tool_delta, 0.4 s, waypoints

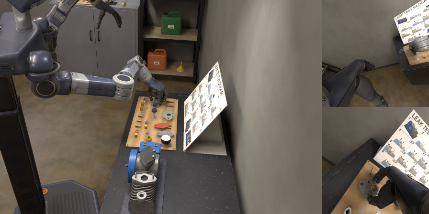R 14 856 1396, 0 100 0, 100 0 -8, 44, tips 15 18 124, 23 76 125, 6 76 125, -10 40 66, -22 39 59. L -259 529 1595, 0 100 0, -95 0 -32, 96, tips 15 12 123, 21 -106 124, 4 -106 125, -13 -107 122, -28 -104 102. Base. Camera 887, 2 55 84, 100 -4 0

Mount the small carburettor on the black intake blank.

R500500500500500500495t500500500i500495500m500495500r500500500l500500500 L500500500500500500500 B500500500
